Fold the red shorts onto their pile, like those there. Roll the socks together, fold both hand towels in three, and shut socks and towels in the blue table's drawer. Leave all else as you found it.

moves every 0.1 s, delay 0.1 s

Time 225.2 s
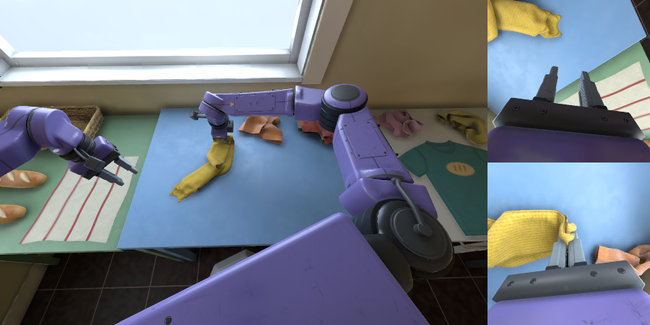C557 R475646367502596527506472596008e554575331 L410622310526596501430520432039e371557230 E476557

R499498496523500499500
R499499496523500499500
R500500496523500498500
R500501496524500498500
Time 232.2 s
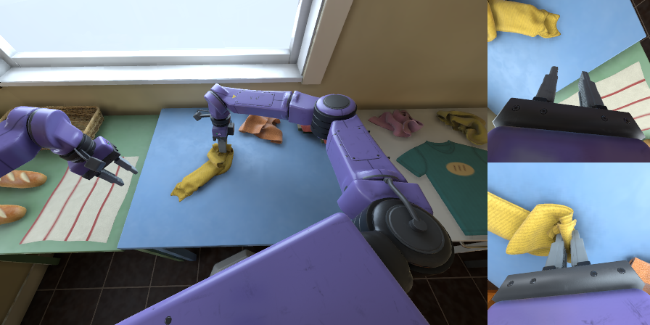C557 R475650357498598483508517598013e551582331 L410622310526597501430520432039e370557230 E476557

R500502495499499500493
R500503496499499500495
R500503496499500500495
R500503496499500500495
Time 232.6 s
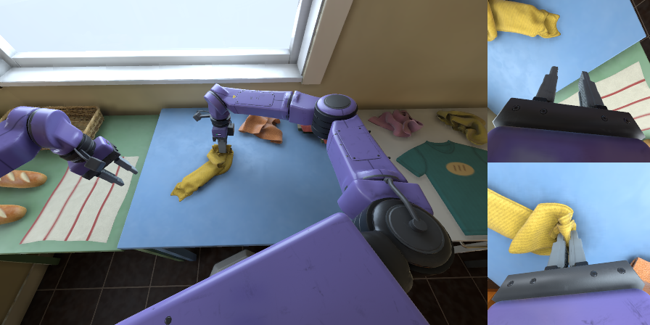C557 R475650356498598482508518598009e551582331 L410622310526597501430520432039e370557230 E476557

R500503496
hold
hold
hold
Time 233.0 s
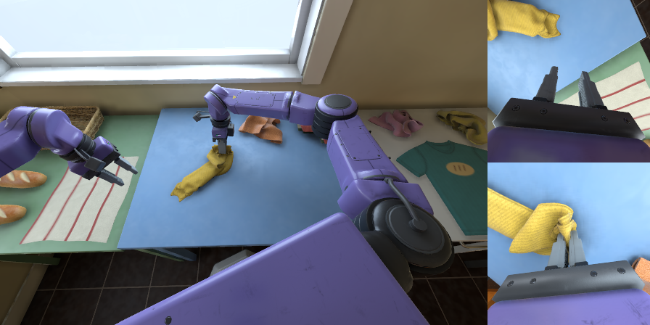C557 R475650355498598482508518598009e551582331 L410622310526597501430520432039e370557230 E476557

R501501499503500499500
R500498498506500499500
R500494498511500499500
R500491498515500498500
R500488498520500498500
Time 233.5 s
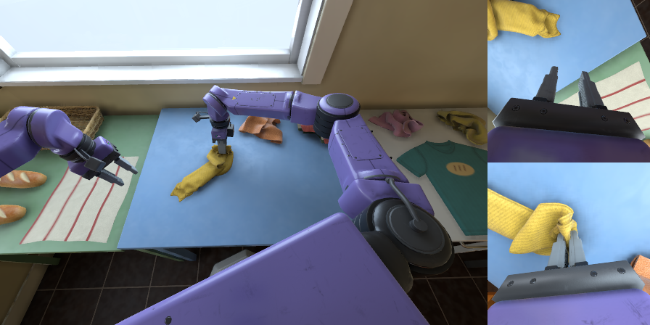C557 R475649354499599489508511599009e553580331 L410622310526597501430520432039e371557230 E476557

R500487498523500498500
R500487499524500498500
R500490499525500498500
R499492499525500498500
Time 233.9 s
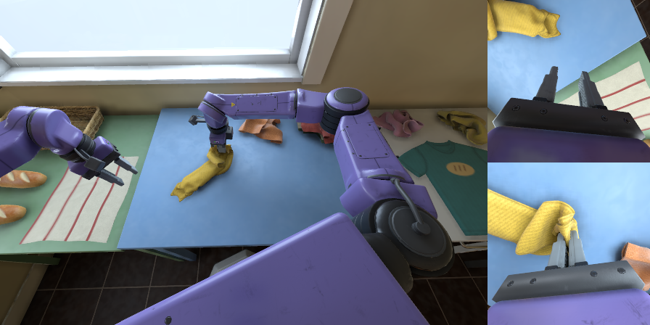C557 R475645354501599513508487599009e556576331 L410622310526597501430520432039e370557230 E476557

R499496498525500498500
R499497498525499498500
R500498498525500498500
R500499498525500498500
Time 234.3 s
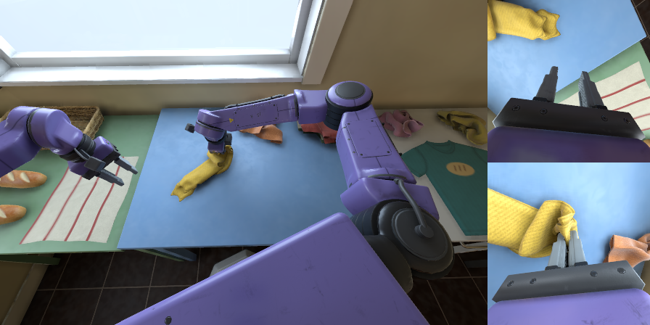C557 R475644353503592539508460592008e554572331 L410622310526597501430520432039e371557230 E476557

R500500497525500498500e482493500
R500501497525500497500
R500502497525500497500
R500503497524500498500
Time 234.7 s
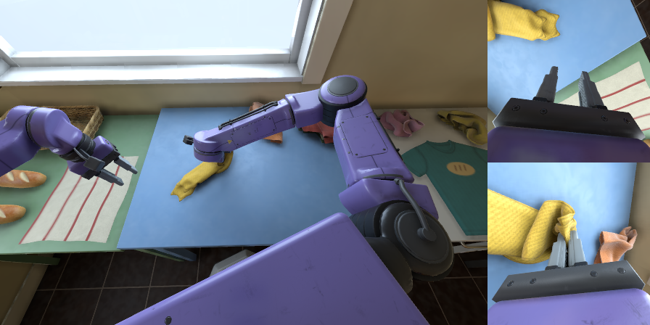C557 R475643353505578563506437577008e548569331 L410621310526597501430520432039e371556230 E476557

R500504497521500498500
R500505497518500499500
R500504498513500499510
R500502498509500499504
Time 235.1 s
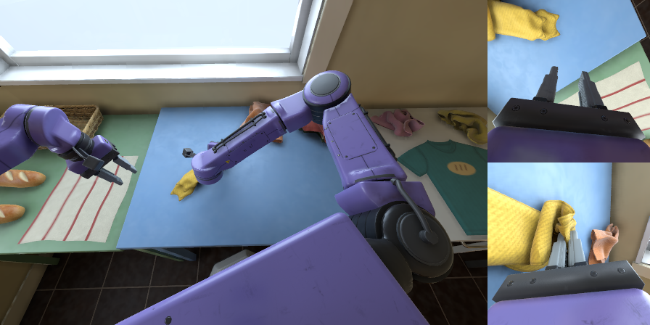C557 R475644352506561579505421561008e539568330 L410621310526597501430520432039e371556230 E476557

R500499498505500499506
R500498497503500499500
R500496497
R500495493e498499500
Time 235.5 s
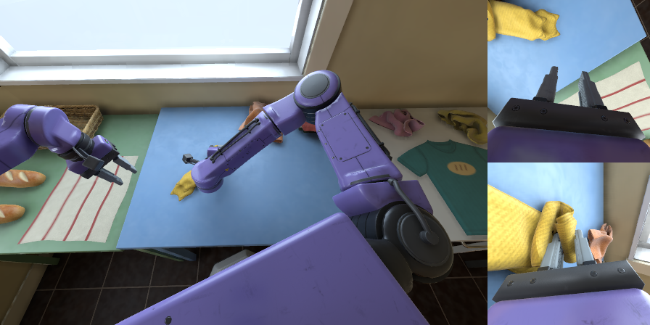C557 R475644351507556582504417556024e536567330 L410621310526597501430520432039e371556230 E476557

R499492489
R499489482499500500500
R498485478498500500504
R498483478497500501500
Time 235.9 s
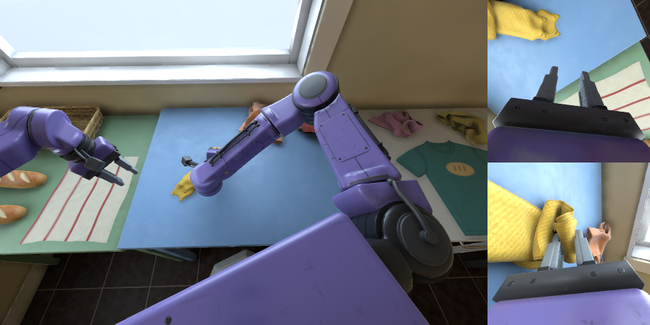C557 R474643347507556582504417556024e536567330 L410622310526597501430520432039e370557230 E476557

R498482481495500501510
R499485488489500501500
R500487494483500501507
R500489499477500502500
